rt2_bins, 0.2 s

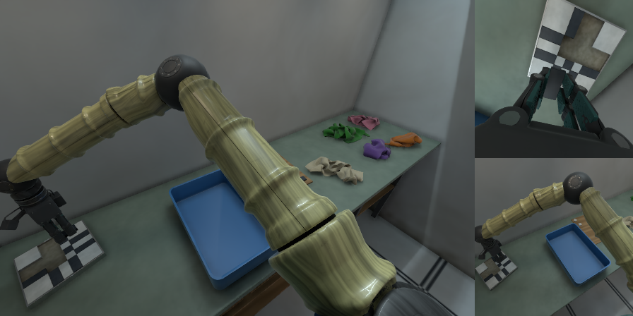R 744 186 140, 0 0 -100, 95 32 0, 25. Base. Camera 122 -50 706, 66 -46 -60, -57 -82 0

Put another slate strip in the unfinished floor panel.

0 135 165 118 128 128 125 210 128 128 128
